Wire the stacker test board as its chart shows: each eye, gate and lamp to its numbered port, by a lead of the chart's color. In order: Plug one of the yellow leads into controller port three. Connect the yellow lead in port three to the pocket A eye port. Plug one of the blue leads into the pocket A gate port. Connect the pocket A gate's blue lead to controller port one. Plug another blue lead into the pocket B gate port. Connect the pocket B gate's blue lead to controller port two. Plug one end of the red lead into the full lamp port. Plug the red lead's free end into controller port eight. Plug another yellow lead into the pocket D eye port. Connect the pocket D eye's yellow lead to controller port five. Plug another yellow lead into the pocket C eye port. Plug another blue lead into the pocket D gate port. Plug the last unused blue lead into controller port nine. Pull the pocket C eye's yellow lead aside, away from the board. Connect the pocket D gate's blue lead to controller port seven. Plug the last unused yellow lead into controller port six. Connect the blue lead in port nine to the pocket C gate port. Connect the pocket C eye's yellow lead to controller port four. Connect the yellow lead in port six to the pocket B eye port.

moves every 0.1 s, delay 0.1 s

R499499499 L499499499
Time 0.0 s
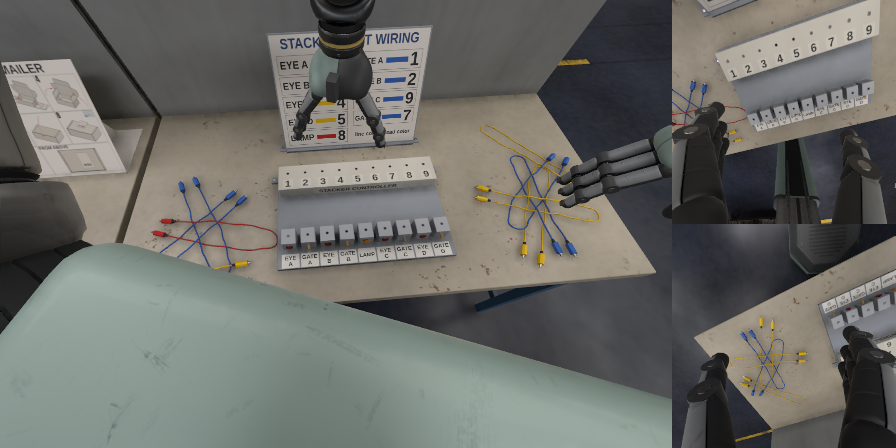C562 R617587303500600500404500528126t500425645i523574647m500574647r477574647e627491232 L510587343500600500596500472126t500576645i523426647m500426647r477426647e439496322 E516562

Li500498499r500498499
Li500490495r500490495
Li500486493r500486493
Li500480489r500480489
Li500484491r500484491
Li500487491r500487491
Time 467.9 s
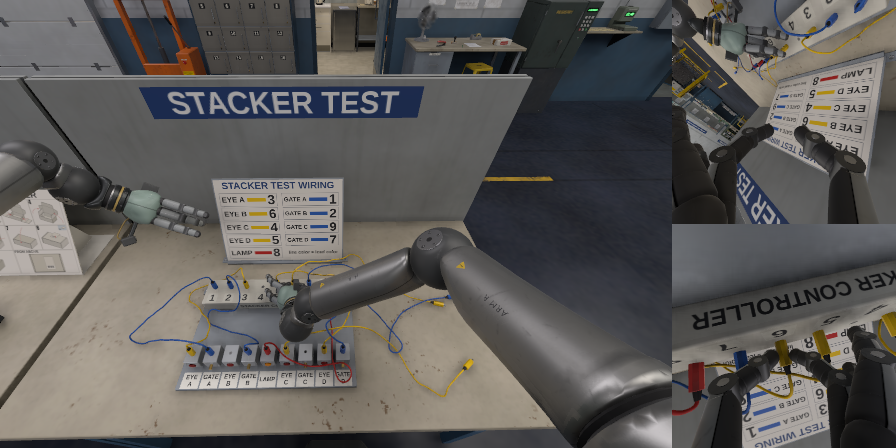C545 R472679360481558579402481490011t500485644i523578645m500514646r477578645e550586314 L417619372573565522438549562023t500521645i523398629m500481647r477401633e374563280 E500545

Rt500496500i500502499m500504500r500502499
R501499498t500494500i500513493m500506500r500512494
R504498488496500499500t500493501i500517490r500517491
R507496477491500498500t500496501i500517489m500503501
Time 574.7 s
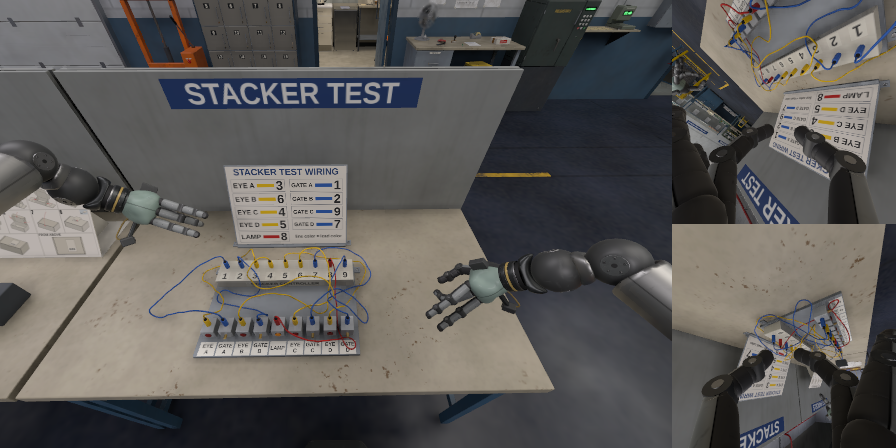C545 R571643337441574531453500412023t500479645i523601631m500519647r477603629e644590246 L416619372573565522438549562023t500521645i523398629m500481647r477401633e373563280 E500545

R471498496500505500500
R458499496500508499500
R449499496500510499500
R444500495500510499500
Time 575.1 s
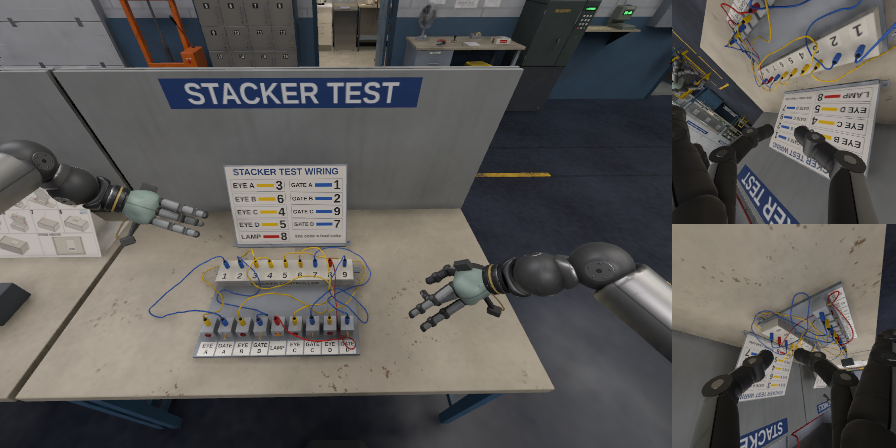C545 R557643336444575537445500416023t500479645i523601631m500519647r477603629e638600251 L416619372573565522438549562023t500521645i523398629m500481647r477401633e373562280 E500545

R444501494500511500500
R445501494500511500500
R445501494500511500500
R444500495500511500500
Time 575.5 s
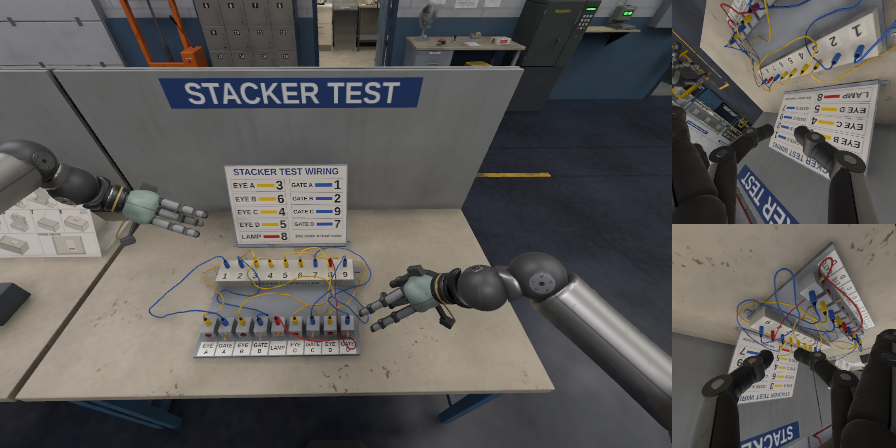C545 R536643335450575544434501425023t500479645i523601631m500519647r477603629e628611259 L416619372573565522438549562023t500521645i523398629m500481647r477401633e374562280 E500545

R445500495501511500500e451521534
R444501495501511500500e448517535
R446501494501511500500e439519528
R446501494501511500500e432520521
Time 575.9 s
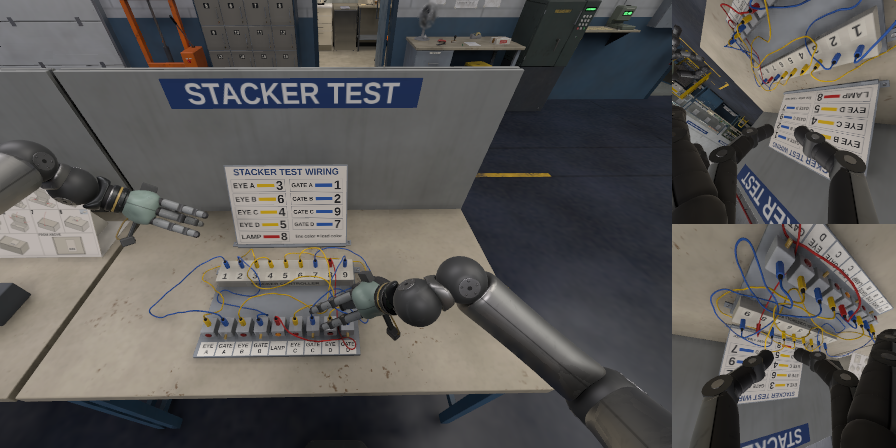C545 R508643333459574554421501438023t500479645i523601631m500519647r477603629e600623276 L416619372573565522438549562023t500521645i523398629m500481647r477401633e374562280 E500545

R445501494501511501500e428518512
R444500494502511501500e436514505
R445500495502511501500e453501512
R448503495502511501500e466484530
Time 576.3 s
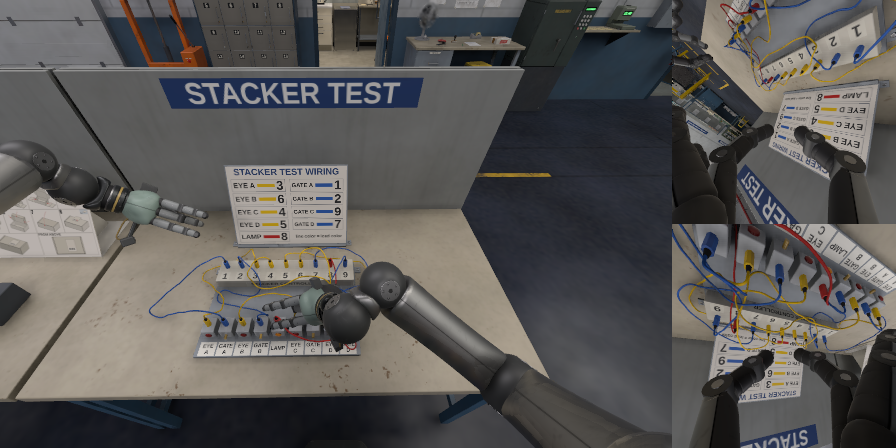C545 R487643332466572561413501450023t500479645i523601631m500519647r477603629e578629279 L417619371573565522438549562023t500521645i523398629m500481647r477401633e374562280 E500545

R451509496503511502500e469471542
R465525498503510502500e478461548
R480540499502508502500
R495542501502505501500
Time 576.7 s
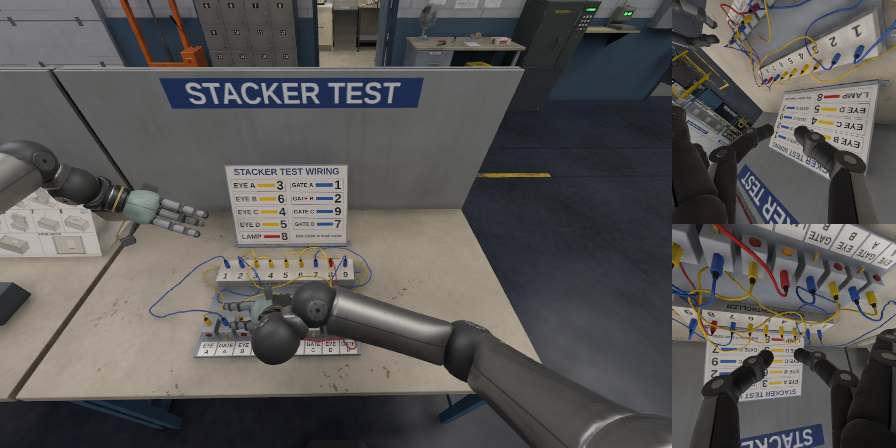C545 R465651330476569568406501466023t500479645i523601631m500519647r477603629e563614298 L417619372573565522438549562023t500521645i523398629m500481647r477401633e374562280 E500545

R502534501501502501500
R504526500
R503518499
R502508499
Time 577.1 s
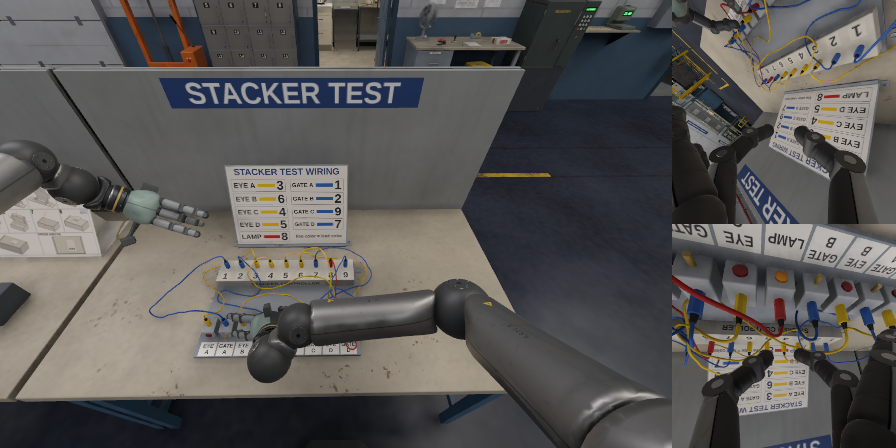C545 R464665330478568570405501469023t500479645i523601631m500519647r477603629e561606305 L417619371573565522438549562023t500521645i523398629m500481647r477401633e374562280 E500545

R501502499
hold
R501499500
hold
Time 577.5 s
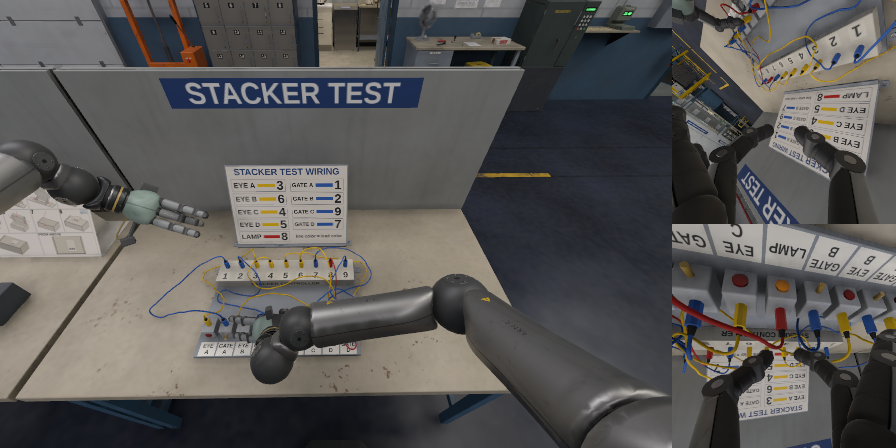C545 R464667330477568570405500469023t500479645i523601631m500519647r477603629e561606305 L417619371573565522438549562023t500521645i523398629m500481647r477401633e374562280 E500545

hold
hold
hold
R501506501500504500500
R500513502500507500500
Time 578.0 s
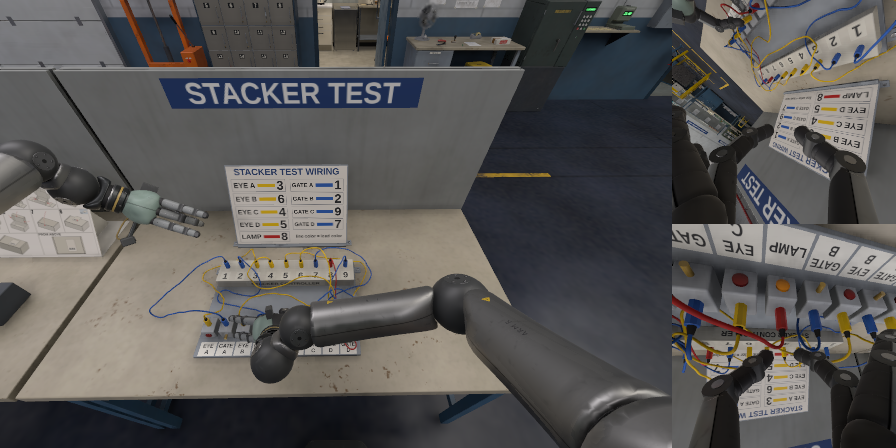C545 R464667331478568570405500470023t500479645i523601631m500519647r477603629e561606305 L417619371573565522438549562023t500521645i523398629m500481647r477401633e374562280 E500545

R500515500500505500500
R501514498
R501514497
R501513497
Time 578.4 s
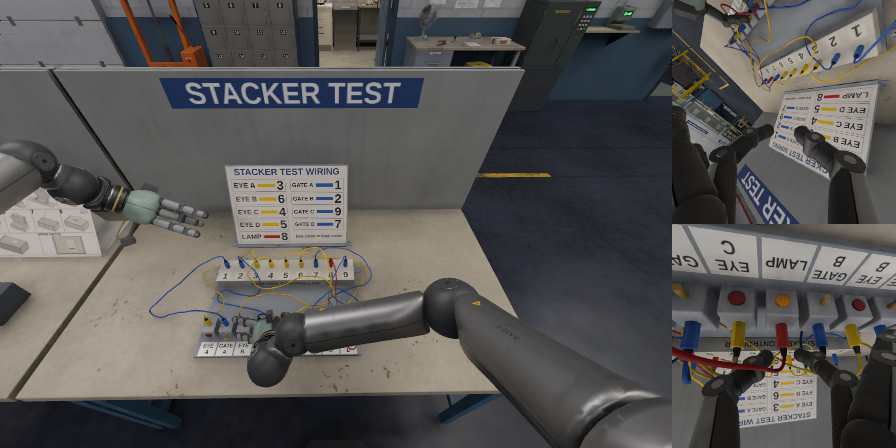C545 R464674331482568571403500476023t500479645i523601631m500519647r477603629e558607304 L417619372573565522438549562023t500521645i523398629m500481647r477401633e374562280 E500545

R501507498
hold
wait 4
R502499499
hold
